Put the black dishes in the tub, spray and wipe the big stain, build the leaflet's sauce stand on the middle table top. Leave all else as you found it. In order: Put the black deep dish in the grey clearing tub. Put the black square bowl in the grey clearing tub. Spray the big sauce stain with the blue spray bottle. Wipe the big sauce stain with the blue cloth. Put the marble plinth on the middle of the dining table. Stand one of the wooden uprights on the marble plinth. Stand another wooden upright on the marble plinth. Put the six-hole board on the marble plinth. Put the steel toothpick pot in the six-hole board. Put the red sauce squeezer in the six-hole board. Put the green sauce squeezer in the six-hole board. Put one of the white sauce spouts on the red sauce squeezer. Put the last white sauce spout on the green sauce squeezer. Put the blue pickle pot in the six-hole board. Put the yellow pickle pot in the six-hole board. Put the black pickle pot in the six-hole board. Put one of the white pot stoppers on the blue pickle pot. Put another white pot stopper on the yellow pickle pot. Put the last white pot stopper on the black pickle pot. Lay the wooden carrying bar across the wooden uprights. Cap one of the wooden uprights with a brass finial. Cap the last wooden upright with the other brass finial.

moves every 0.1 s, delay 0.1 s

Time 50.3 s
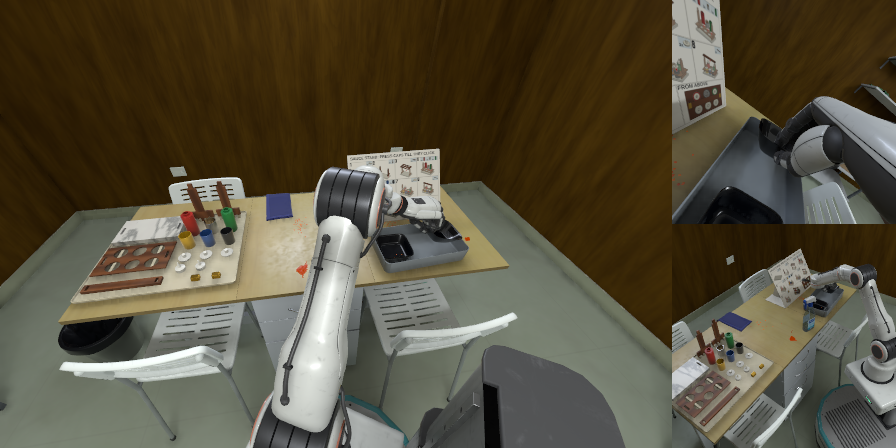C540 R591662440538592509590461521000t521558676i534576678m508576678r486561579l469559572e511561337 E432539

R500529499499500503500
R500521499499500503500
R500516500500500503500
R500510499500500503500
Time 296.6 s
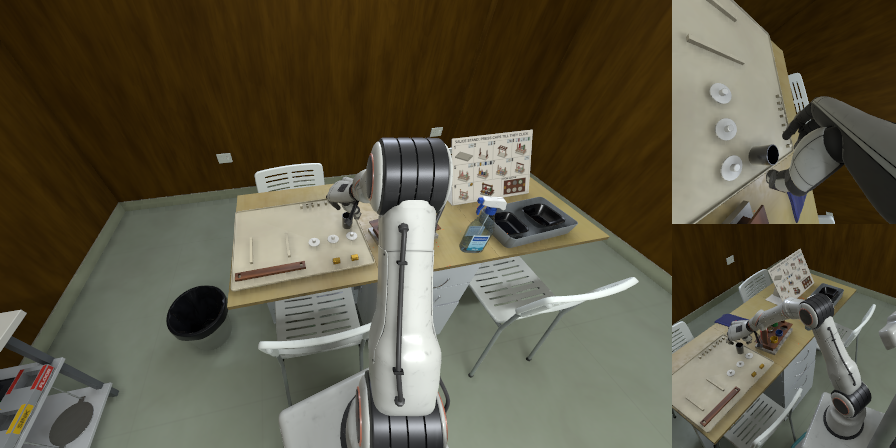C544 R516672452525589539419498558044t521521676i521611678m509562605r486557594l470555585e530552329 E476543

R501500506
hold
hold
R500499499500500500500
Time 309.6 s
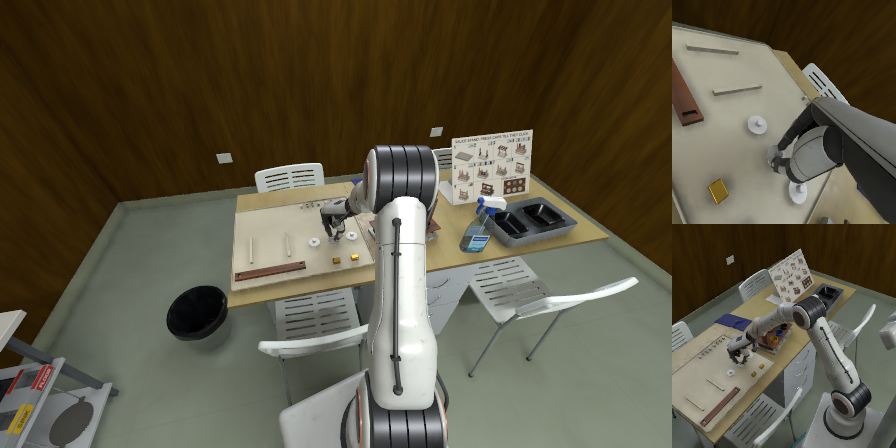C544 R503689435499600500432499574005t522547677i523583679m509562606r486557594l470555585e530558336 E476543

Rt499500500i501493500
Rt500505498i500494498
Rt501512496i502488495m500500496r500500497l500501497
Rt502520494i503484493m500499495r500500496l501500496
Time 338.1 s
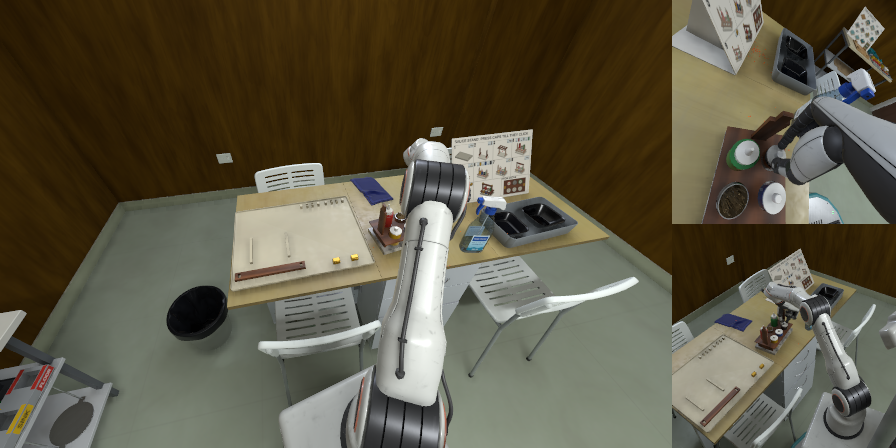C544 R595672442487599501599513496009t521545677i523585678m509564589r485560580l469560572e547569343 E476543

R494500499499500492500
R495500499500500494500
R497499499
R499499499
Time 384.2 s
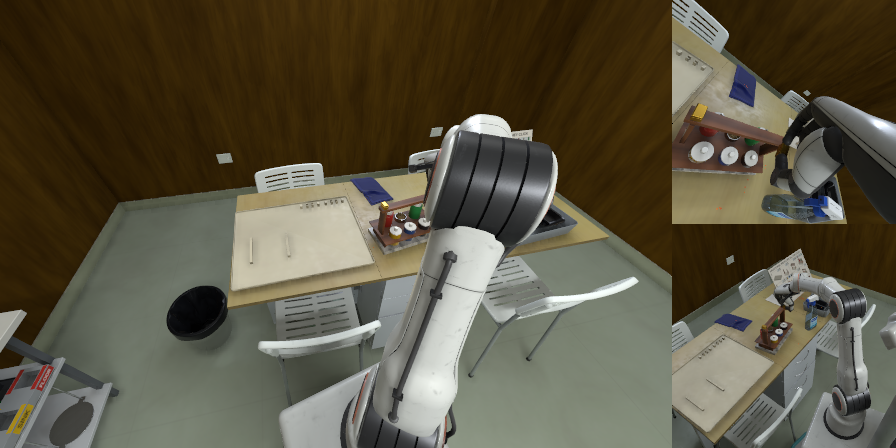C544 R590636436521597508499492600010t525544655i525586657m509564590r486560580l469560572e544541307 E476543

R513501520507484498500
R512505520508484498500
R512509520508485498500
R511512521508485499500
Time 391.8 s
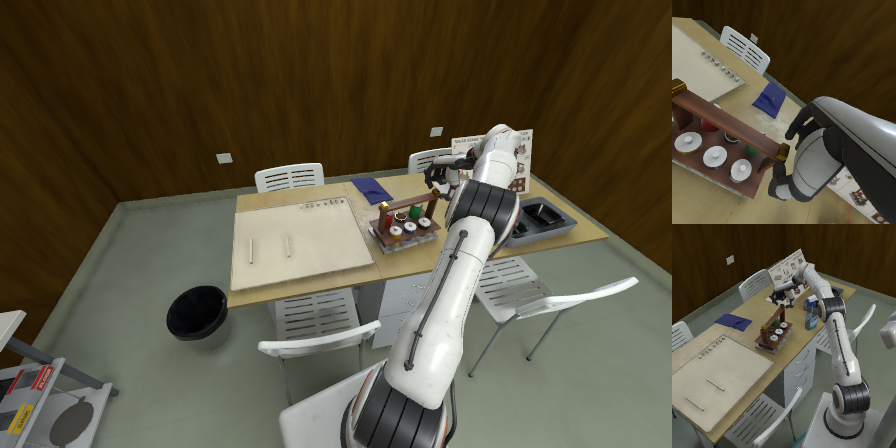C544 R600652455493600496461501592031t523530657i523602658m509562599r486557587l469556580e570578340 E476543

R500485498m500500503r500500503l501500502
R501472496r500500503l500500502
R504460489r500500502l500500502
R507456482l500499502
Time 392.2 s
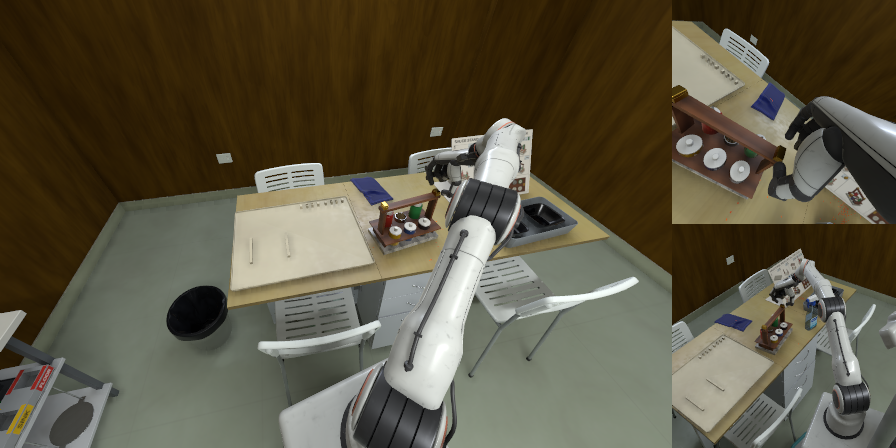C544 R601646454493600497462500592030t523531657i523602658m509562605r486557592l470557582e569577339 E476543

R508455478
R508459478l501499501
R506468483
R504478488
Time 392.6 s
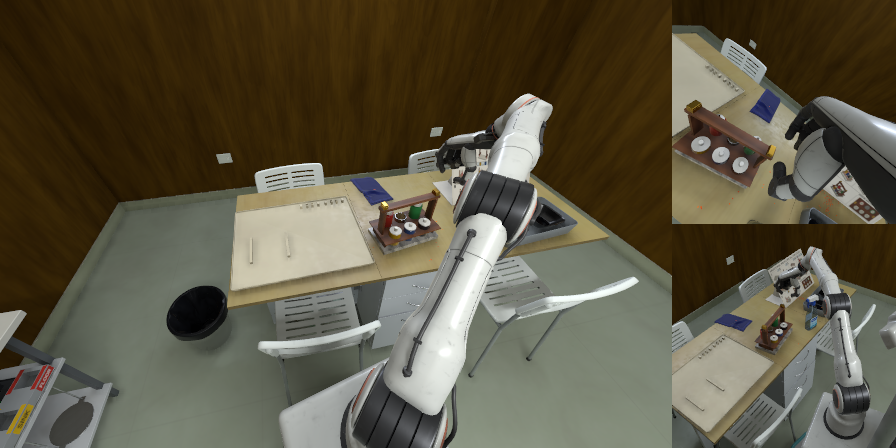C544 R604628446493600497462500592030t523531657i523602658m509562605r486557594l469556584e569569334 E476543

R501489493
R500496497
hold
hold
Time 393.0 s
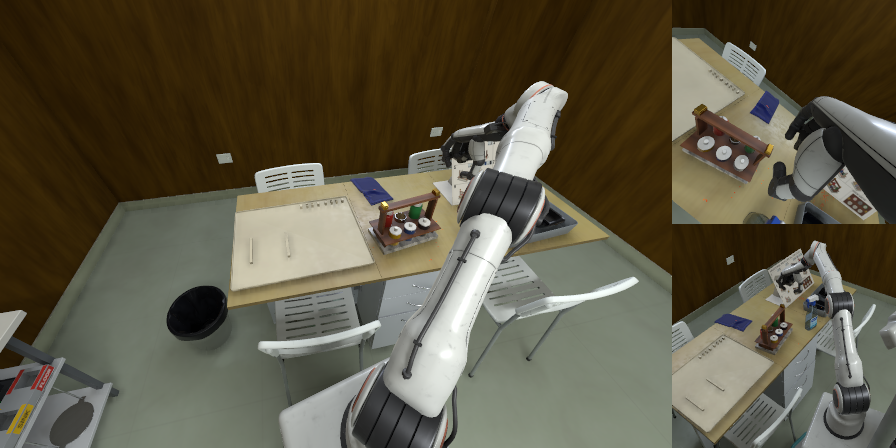C544 R605622444493600497462500592030t523531657i523602658m509562605r486557594l470555585e570568332 E476543

hold
hold
hold
hold
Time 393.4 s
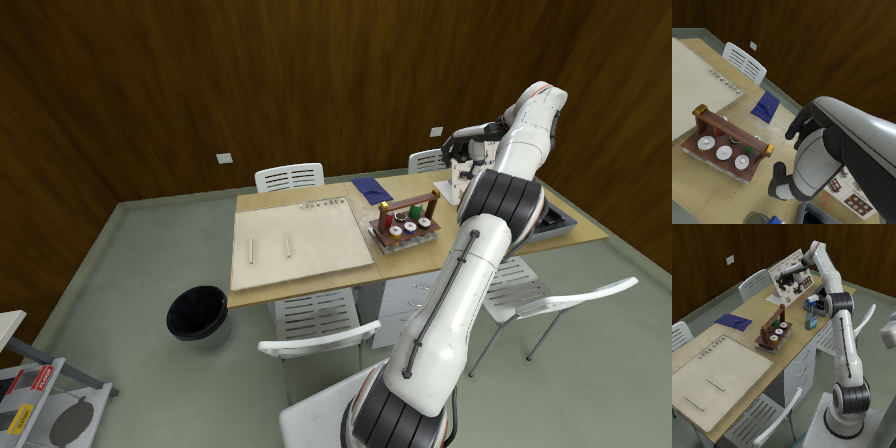C544 R605622443493600496461501592030t523531657i523602658m509562605r486557594l470555585e570568332 E476543

hold
hold
hold
hold
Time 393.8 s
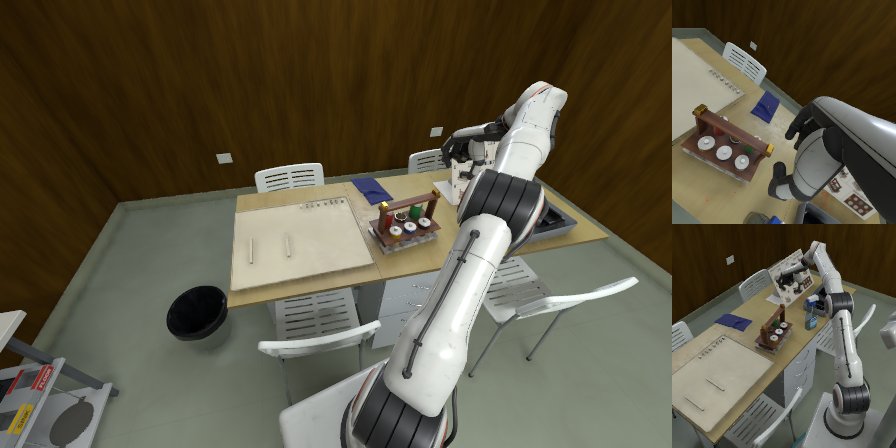C544 R605622444493600496461501592030t523531657i523602658m509562605r486557594l470555585e570568332 E476543

done
